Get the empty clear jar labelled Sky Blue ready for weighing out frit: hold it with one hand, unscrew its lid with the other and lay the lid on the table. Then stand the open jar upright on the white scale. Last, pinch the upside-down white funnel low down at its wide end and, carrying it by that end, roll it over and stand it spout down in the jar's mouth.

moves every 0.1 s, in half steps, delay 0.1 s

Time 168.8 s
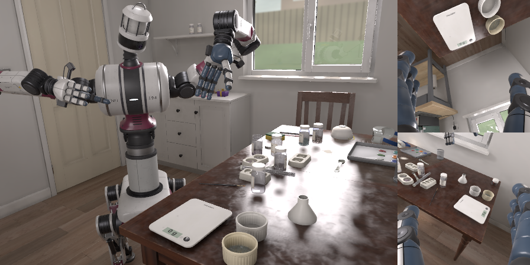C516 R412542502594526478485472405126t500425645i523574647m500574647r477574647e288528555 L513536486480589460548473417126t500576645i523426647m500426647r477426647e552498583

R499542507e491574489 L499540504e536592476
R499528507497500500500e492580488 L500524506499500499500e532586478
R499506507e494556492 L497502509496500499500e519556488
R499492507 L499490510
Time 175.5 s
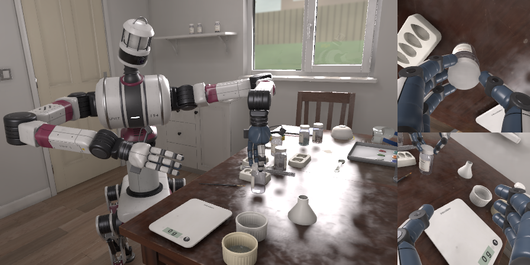C516 R479590468594533494508459409086t500447645i523551647m500551647r477551647e349561495 L551605501500600501502501400041t500530644i523482646m500471646r477483646e569545578

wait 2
L500488500
L500472500
L496456499
L490446496497502500500
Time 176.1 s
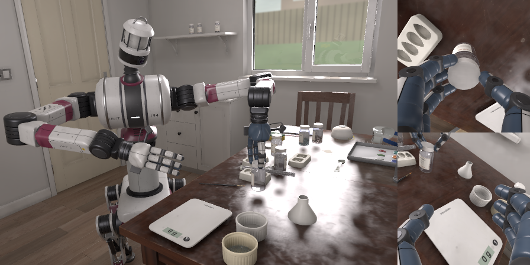C516 R479590468594533494508459409086t500447645i523551647m500551647r477551647e349561495 L551601501500600501502501400041t500530644i523483646m500471646r477483646e569544578

L475450485493508502500
L458458477489512503500
L441472467483518503500
L429480461480522504500
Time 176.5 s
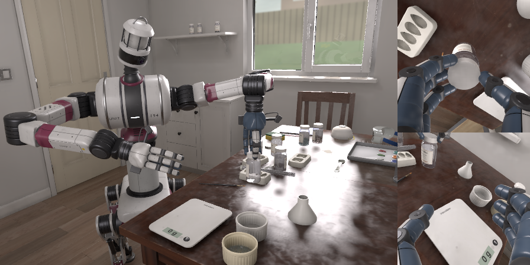C516 R479590468594533494508459409086t500447645i523551647m500551647r477551647e349561495 L544592498499600494495494400041t500530644i523483646m500471646r477483646e568540577

L422482457477524504500e491494475
L421484456476524505500
L421486456478524506500
L421486456478524506500
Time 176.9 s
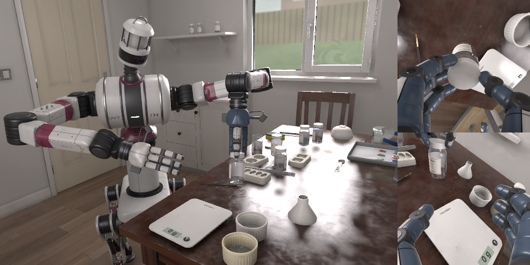C516 R479590468594533494508459409086t500447645i523551647m500551647r477551647e349561495 L528588488494598479479478405041t500530644i523483646m500471646r477483646e566538573

L419486455478524506500
L421484456476524505500
L422484457476522505500
L429486461479520505500e486498471
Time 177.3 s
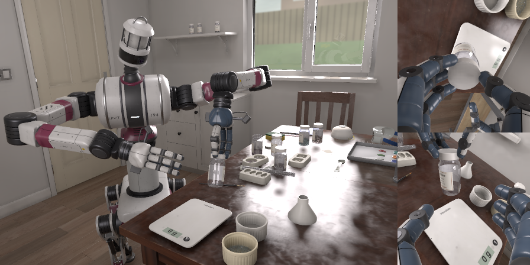C516 R479590468594533494508459409086t500447645i523551647m500551647r477551647e349561495 L511585479486593466464463414041t500530644i523483646m500471646r477483646e563536566

L447490469485516505500e489502476
L467494480489512503500e494508483
L484496491e500502497
hold
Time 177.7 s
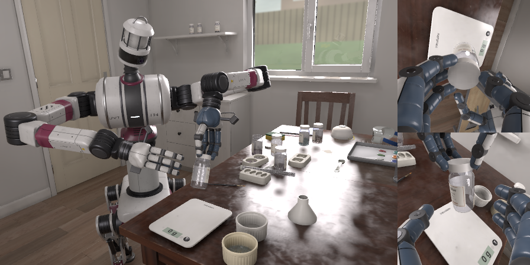C516 R479590468594533494508459409086t500447645i523551647m500551647r477551647e349561495 L501583473480589459457454422041t500530644i523483646m500471646r477483646e560535561

hold
hold
hold
hold
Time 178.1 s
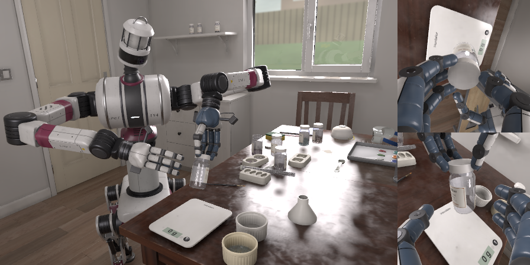C516 R479590468594533494508459409086t500447645i523551647m500551647r477551647e349561495 L501583473480589458457454423041t500530644i523483646m500471646r477483646e560535561

R518506498t500504500i500496500m500496500r500496500
R538512497t500505500i500495500m500495500r500495500
R559520498i500495500m500495500r500495500
R566524496i500495500m500495500r500495500
R561522497501502499500t500502500i500495500m500495500r500495500
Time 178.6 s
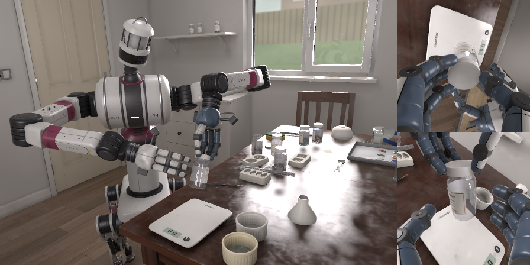C516 R486592467594533494509459409078t500450645i523547646m500547646r477547646e356563494 L501583473480589458457454423041t500530644i523483646m500471646r477483646e560535561

R547516497t500502500i500495500m500495500r500495500
R525508499t500503500i500495500m500495500r500495500
R508502500t500504500i500495500m500495500r500495500
Rt500504500i500495500m500495500r500495500
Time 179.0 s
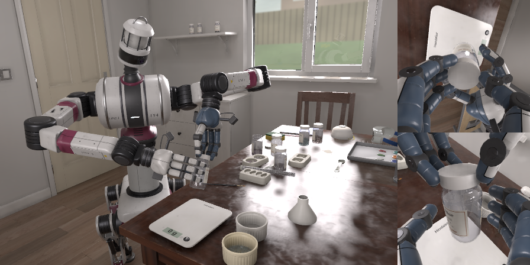C516 R496596467594532494508459409071t500452645i523542646m500542646r477542646e366565494 L501583473480589458457454423041t500530644i523483646m500471646r477483646e560535561

Rt500504500i500495500m500495500r500495500
Rt500504500i500495500m500495500r500495500
Rt500505500i500495500m500495500r500495500
Rt500505500i500495500m500495500r500495500
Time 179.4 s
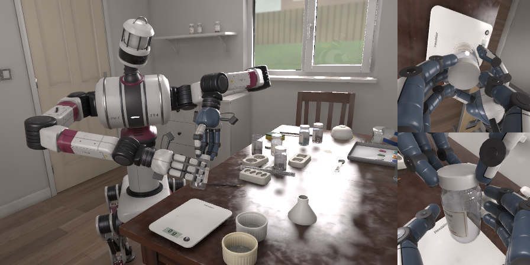C516 R496596467594532494508459409061t500457645i523535647m500535647r477535647e366565494 L501583473480589458457454423041t500530644i523483646m500471646r477483646e560535561

Rt500505500i500495500m500495500r500495500
Rt500505500i500495500m500495500r500495500
Rt500505500i500495500m500495500r500495500
Rt500505500i500495500m500495500r500495500
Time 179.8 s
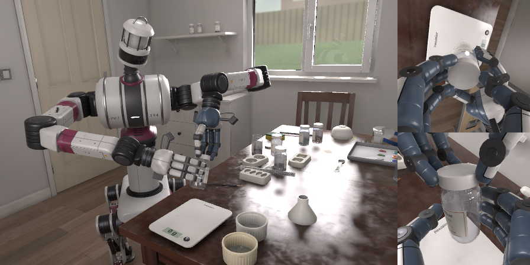C516 R496596467594532494508459409050t500462645i523530647m500530647r477530647e366565494 L501583473480589458457454423041t500530644i523483646m500471646r477483646e560535561

Rt500505500i500501500m500495500r500495500
Rt500506499i500497500m500497500r500497500
Rt500519495i500490498m500491498r500491498
Rt500531489i500482495m500484495r500484495
Rt500535487i500481494m500481494r500481494
Rt500535487i500479494m500479494r500480494
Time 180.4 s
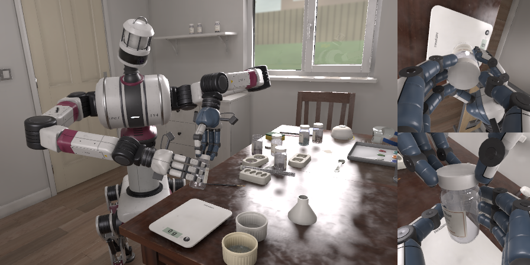C516 R496596467594532493508459409043t500467644i523528647m500528647r477527646e366565494 L501583473480589459457454423041t500530644i523483646m500471646r477483646e560535561

Rm500480494 L499500499499498501500
L499500499502492504500
L500500500503484508500
L501500499505478510500
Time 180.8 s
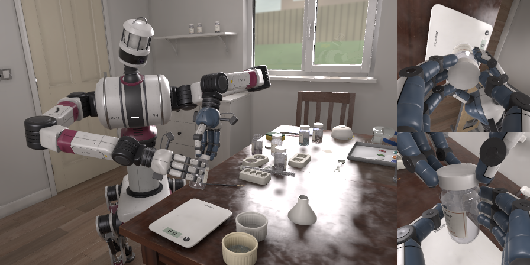C516 R496596467594532494508459409043t500467644i523528647m500528647r477527647e366565494 L501583473480589459461454421041t500530644i523483646m500471646r477483646e560535561

R500500500500500500500 L501500499505474513500
L500500500508470515500
L500500500509464517500
Rt500532489i500477493m500477493r500477493 L500500500509460519500
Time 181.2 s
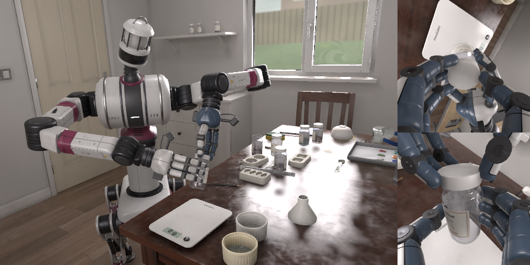C516 R496596467594533495510460409043t500468644i523529647m500529647r477529647e366566494 L501583473479589459480455413041t500530644i523484646m500471646r477482647e560535561

L500500500509458519500
L501502499509456519500e500506497
L500502500512452522500
R501500499499504499500 L500500500514444526500
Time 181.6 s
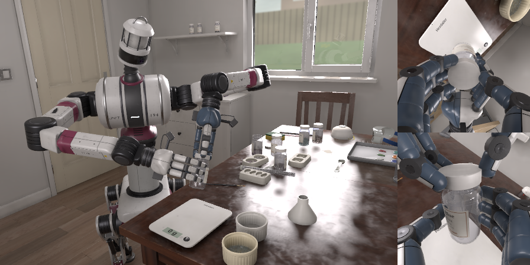C516 R496596467594533495509460409043t500468644i523529647m500529647r477528647e366566494 L501583473479589458511460409041t500530644i523483646m500471646r477482646e560535561

R501500501497506497500 L500500500515432533500
R499500501498508496500 L500500500518416539500
R502500504498510496500 L500500500521406545500
R500500503497512494500 L500500500523404546500e499498499
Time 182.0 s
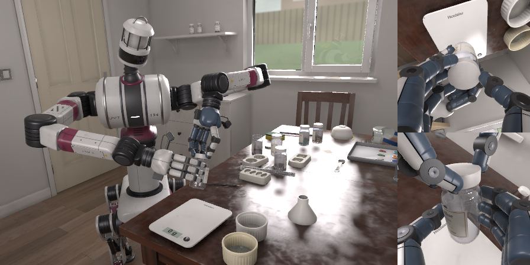C516 R496596467595531491504458409043t500467644i523528647m500528647r477527647e366563494 L501582473479588458564480426041t500530644i523483646m500471646r477483646e560534561

R502500504496514493500 L501498499523404546500
R502500504497516492500e536408506 L501500499523404546500
R500498503497520492500 L499498499520404546500t500467487m500521494
R499500504494522492500 L500500500520404546500
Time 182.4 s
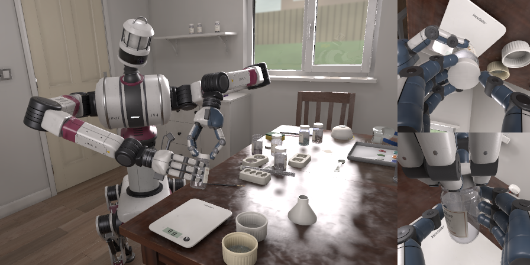C516 R496596467595525480493457410043t500467644i523528647m500528647r477527647e370549494 L501582473479588458597516484041t500530644i523483646m500471646r477483646e560533562

R500500503493524490500 L499502499521404547500e500496503
R500502503494524489500 L499502499523404546500
R500502503494524489500 L501502499523404546500
R502500504494526489500 L500500500523404546500e500500500
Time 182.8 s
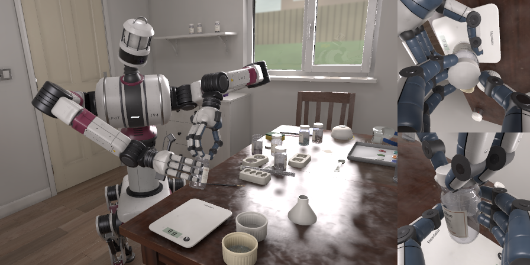C516 R496596467591516462473454416043t500467644i523528647m500528647r477527647e380538497 L501582473479588458568544559041t500530644i523483646m500471646r477483646e559531562

R502500504494528489500 L500500500521404547500
R502502504494528489500 L501500499520404546500
R502502504494526489500 L500500500520404546500
R502502504494526489500 L500500500523404546500
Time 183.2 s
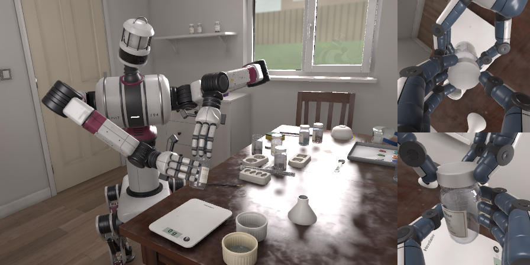C516 R496596467584508447456453423043t500467644i523528647m500527647r477527647e386538498 L501582473479588458508545589041t500530644i523483646m500471646r477483646e559530563

R502502504494526489500 L500500500523402546500e499494501
R502502504494524489500 L501500499521402545500
R502502504495522490500 L500500500520404546500
R503502503495522490500 L500500500520404546500e497494500
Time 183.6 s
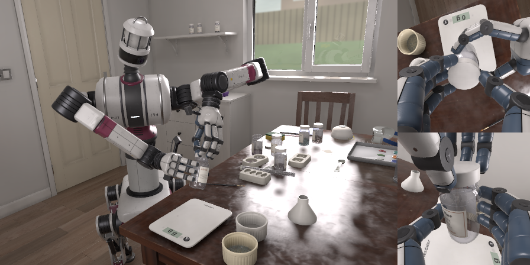C516 R496596468574500433440454434043t500467644i523528647m500527647r477527647e393543499 L501582473480588458436521574041t500530644i523483646m500472646r477483646e559528563

R503502503495520490500 L500500500523404546500
R501502501497516492500 L501500499523404546500
R501500501498514493500 L500498500521404545500e496490502
R500500503497512494500 L500498500521402545500
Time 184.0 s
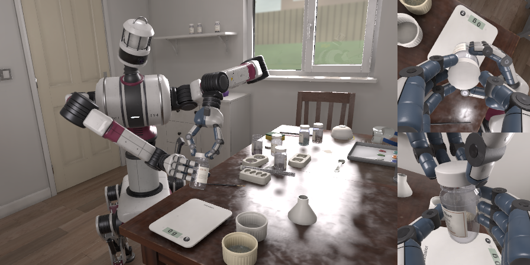C516 R496596468565493424430456444043t500466644i523528647m500527647r477527647e398549500 L501582473479588458402485516041t500530644i523483646m500472646r477483646e558526563

R500502503497508497500 L500500500520412540500
R500502500499504499500 L500500500515430533500e499496501
L500498500509454522500
R501500501500502500500 L501496501505478510500
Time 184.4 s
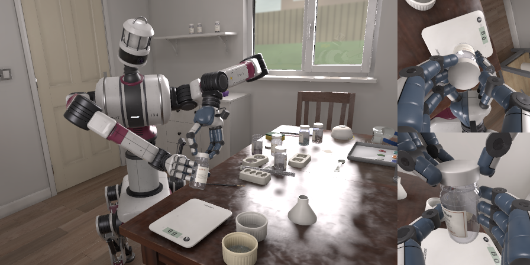C516 R496596468561491421426457448043t500466644i523528647m500527647r477527647e401551501 L501582473480588458417461459041t500530644i523483646m500472646r477483646e557524563

L500494503
L500494503
L501496501
hold
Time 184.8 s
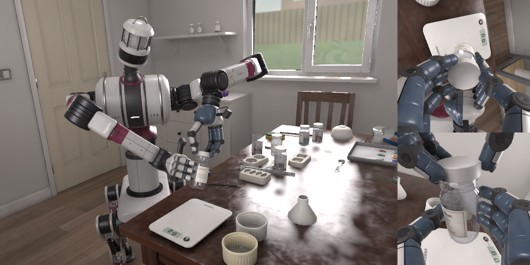C516 R496596468560491421426457449043t500466644i523528647m500527647r477527647e401551501 L501581474480588458421460454041t500530644i523483646m500472646r477483646e557524564

hold
hold
L502492504
L505482510
L511474518501504499500
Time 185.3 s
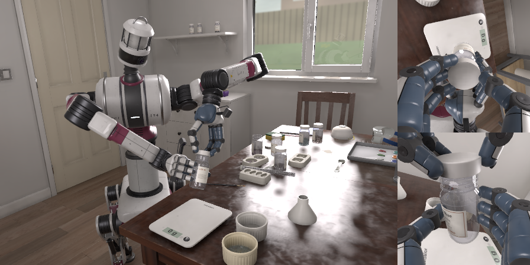C516 R496596468560491421426457448043t500466644i523528647m500527647r477527647e401551501 L501579474480588458421460454041t500530644i523483646m500472646r477483646e558524564

L518476525505508494500
R498502496503500497500 L525496526510516490500
R496504493507498496500 L531516526512524484500
R492508488513496495500 L533530526515530481500
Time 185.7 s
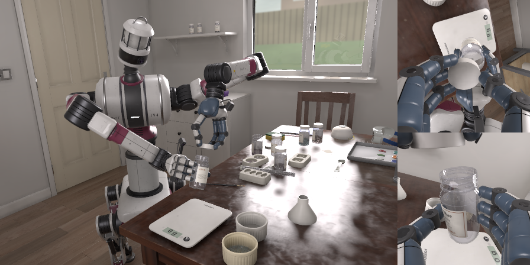C516 R496596468560491421425459448043t500466644i523528647m500527647r477527647e401551500 L506577479481591463415466459041t500530644i523483646m500472646r477483646e559523568

R488510483518494492500 L535532527516530480500
R487514479524494489500 L534532529516530480500
R482518475528494488500 L534532529516530482500e504512496
R482520472529492486500 L532532527518532484500e504514493
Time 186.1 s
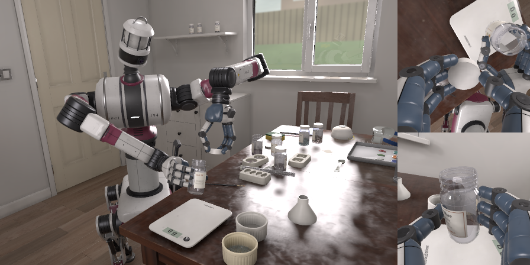C516 R494599464563499422425471440043t500466644i523528647m500527647r477527647e395552498 L513583486488597477404483477041t500530644i523483646m500472646r477483646e559525568

R482520472529492486500 L533534526518532484500
R482518475528492488500 L533536526516530485500
R485516478524492489500 L532538524517528488500
R488512483518494492500 L528546523515524490500
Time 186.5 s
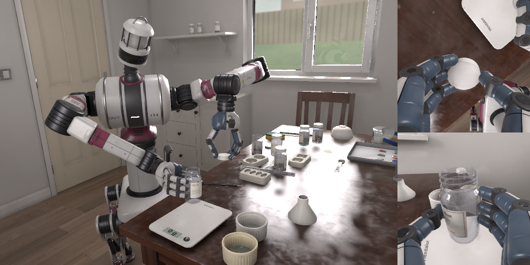C516 R490603458567508426427492432043t500466644i523528647m500527647r477527647e386554496 L520591491495599491400494497041t500530644i523483646m500472646r477483646e560527567

R492508488513498495500 L522558518512520490500
L515572511510514493500
L509582508504510496500e502530483
L504592504e505536486
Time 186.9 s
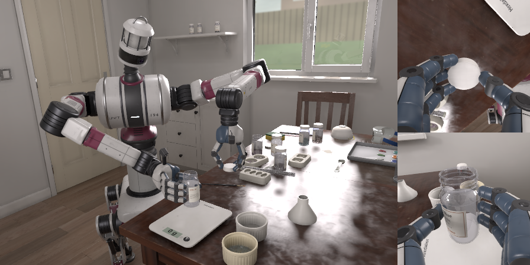C516 R489605456569511428428499431043t500466644i523527647m500527647r477527647e382555495 L524604495500600500401500510041t500530644i523483646m500472646r477483646e560530565

L501594501500502500500e502534483
L500586500e498528479
L500570500e500522486
L500548500e501516493
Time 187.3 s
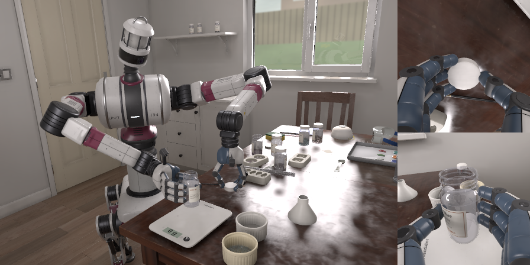C516 R489605457569511428428499431043t500466644i523527647m500527647r477527647e382555495 L525623495500600501401500512041t500530644i523483646m500472646r477483646e561537561

L500528500e500510494
L499514501m500522493r500519492
hold
hold
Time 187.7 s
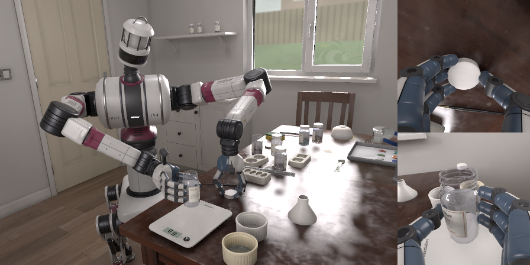C516 R489605456569511428428499431043t500466644i523527647m500527647r477527647e382555495 L525628495500600500401500512041t500530644i523483646m500472646r477483646e560539559

hold
R499516501 Lt500483495i500509497m500511497r500510497
R499532501 Lt500499500i500501500m500500501r500501500
R500544503 Lt500501500i500499500m500499500r500499500
R500544500 L500498500t500502500i500497500m500497500r500497500
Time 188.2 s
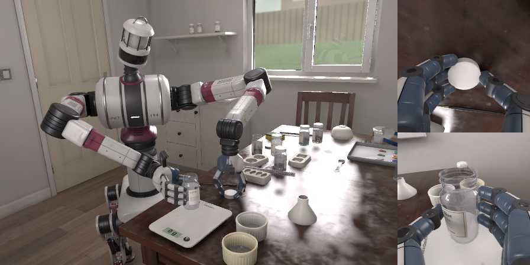C516 R489608457569511428428499431043t500466644i523527647m500527647r477527647e383557495 L525628495500600500401500512042t500531644i523483647m500471646r477482647e560539559

R499538501 Lt500503500i500496500m500496500r500496500
R500524500 Lt500507500i500488500m500492500r500487500
R501510501 Lt500516500i500474499m500485500r500474499
Lt500513500i500477499m500489500r500477499
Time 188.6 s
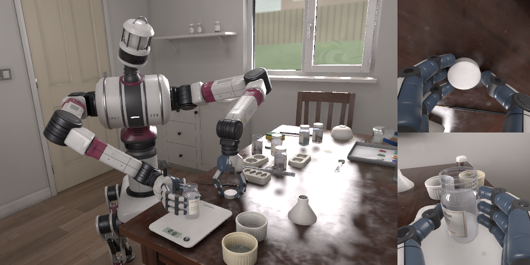C516 R489615457569511428428499431043t500466644i523527647m500527647r477527647e384563495 L524628495500600500401500512050t500535645i523478647m500467647r477477647e561539559

Lt500507500i500486500m500494500r500486500
Lt500501500r500496500
hold
R500502500
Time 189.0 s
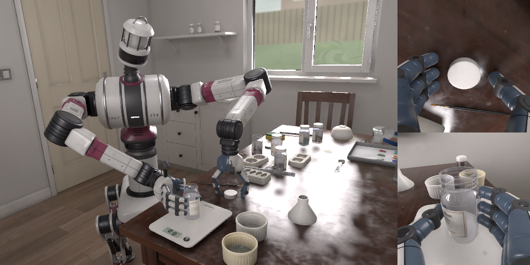C516 R489616457569511428428499431043t500466644i523528647m500527647r477527647e384563495 L525628495500600500401500512071t500545645i523457647m500457647r477456647e561539559

hold
hold
R500504500
hold
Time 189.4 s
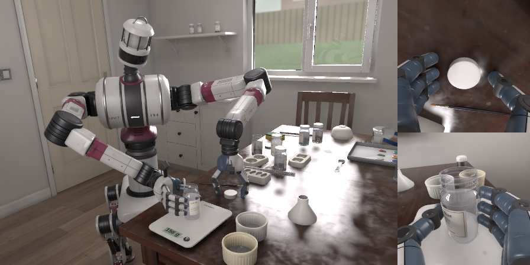C516 R489616457569511428428499431043t500466644i523528647m500527647r477527647e384563495 L524628495500600500401500512070t500545645i523457647m500457647r477457647e560539559

hold
Rt500518496i500489497m500489497r500489497 L501490499t500508500i500491500m500492500r500492500
Rt500499500i500499500m500499500r500499500 L501478499t500512500i500488500m500488500r500488500
Rt500499500i500501500m500501500r500501500 L500458500r500489500
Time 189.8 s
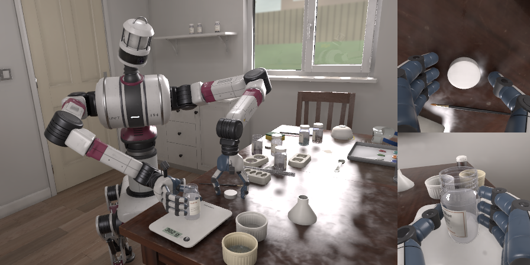C516 R489616457569511428428499431043t500466645i523528647m500527647r477527647e384563495 L525627495500600500401500512072t500546645i523456647m500456647r477456647e560539560

Rt500498500i500503500m500503500r500503500 L500444500
R500502500t500498500i500504500m500504500r500504500 L501438499497500500500
Rt500493500i500511500m500511500r500512500 L506438497496500502500e506486522
Rt500483500i500517500m500518500r500518500 L511440497492502503500e511494529
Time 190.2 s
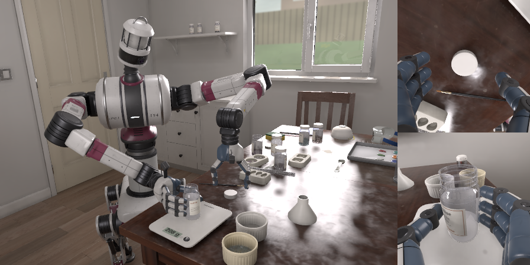C516 R489616457569511428428499431049t500463645i523530647m500530647r477530647e384563495 L525617495500600499401500512093t500556645i523445647m500445647r477445647e561535563

R500498500t500478500i500523499m500523499r500524499 L517444494486504503500e515498539
R493496507t500484500r500518499 L522446494479506505500e520506549
R485494516t500492500 L528450491475508507500
R473490529i500504500 L534456488471510508500
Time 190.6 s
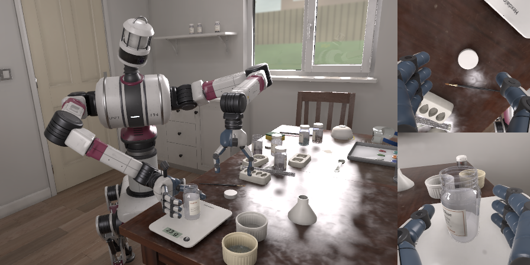C516 R488616457569511428428499431087t500446645i523551647m500551647r477551647e384563495 L528605494498599489401499515094t500556645i523445647m500445647r477445647e564535571

R462482538r500501500 L536456485468510508500
R458478545504500501500 L536456487466510510500
R458476545510500501500 L538458486466510510500e519548564
R461476545517502502500 L539464485465510508500
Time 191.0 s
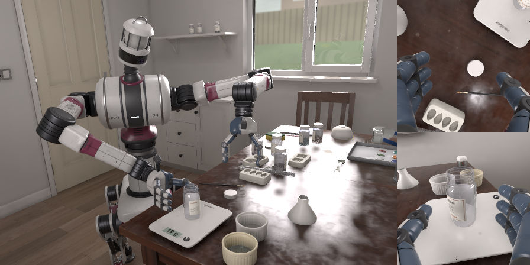C516 R481612465569512428428499431092t500444645i523555647m500555646r477555647e378559494 L535595491490594467403497522094t500557645i523445647m500445647r477445647e569540584

R462474544523504505500 L540468483465510508500
R465472541529506508500 L543476483465508508500
R467472541534506507500 L547488481465508508500
R469472542537506507500 L553506478463508507500
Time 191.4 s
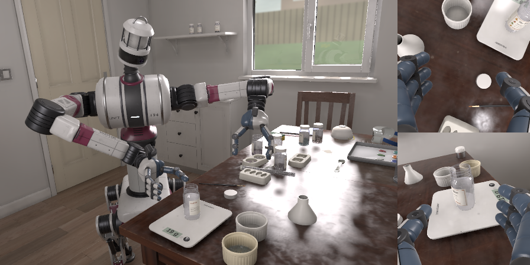C516 R473608474566526429426508433093t500444645i523555647m500555646r477555647e370550494 L543588487481582446405498530094t500557645i523445647m500445647r477445647e572549595

R467472541536506509500 L557520474463508507500
R467472541536508509500 L561532472463506504500
R467472541537508510500 L564542472463506504500
R470474541536510512500 L564546472463506504500
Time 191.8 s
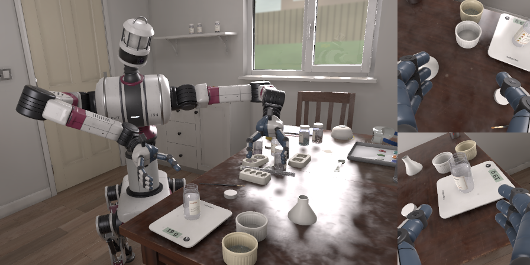C516 R466602483561546436422520441093t500444645i523555647m500555646r477555647e364539496 L555591481474565429407502536094t500557645i523445647m500445647r477445647e572556602

R472474539534510510500 L564548472465504505500
R473476538530510509500 L560546474468502505500
R474478533527510509500 L556542475470502502500
R476478532526510510500 L553540476472504501500
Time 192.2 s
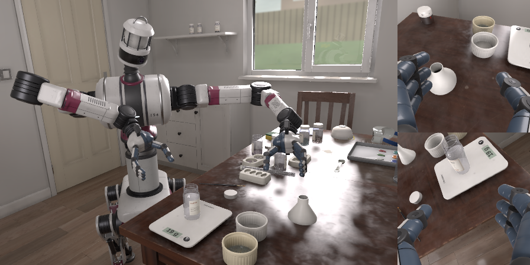C516 R459597491553564445417527452093t500444645i523555647m500555646r477555647e360528499 L567599475469545416408508538094t500557645i523445647m500445647r477445647e572557601

R474476533530512512500 L554540474470504502500
R472474536533514512500 L550536476472502504500
R472474536531514510500 L538524480479500502500
R476478532527510509500 L522512488486500500500
